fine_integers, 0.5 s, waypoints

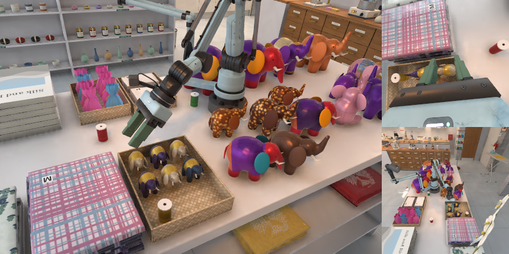R 458 -184 126, 48 -45 -75, -69 -73 0, 43. Camera 955 112 565, -79 -21 -58, -30 95 6
45838,-18391,12606,25290,-10100,9492,4270

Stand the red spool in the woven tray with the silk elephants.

34244,-31831,9537,23396,-11820,9707,4270
